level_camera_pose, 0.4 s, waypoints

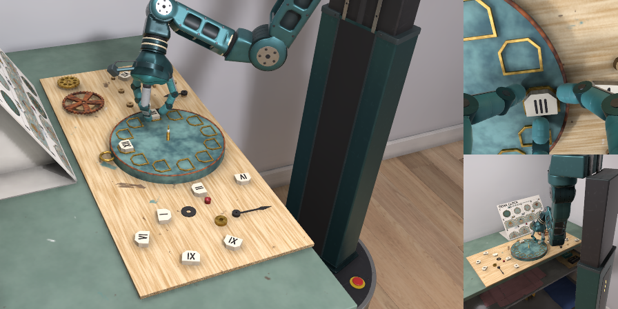R -121 838 1282, 0 100 0, 19 0 98, 36, tips 0 -26 153, 24 14 152, -22 13 152. Base. Camera 889, 5 60 80, 100 -9 0
R470710570500600500519500598036t500500500i500500500m500500500 B500500500

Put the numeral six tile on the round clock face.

R470701567500600500517500599044t500497500i503502500m497502500
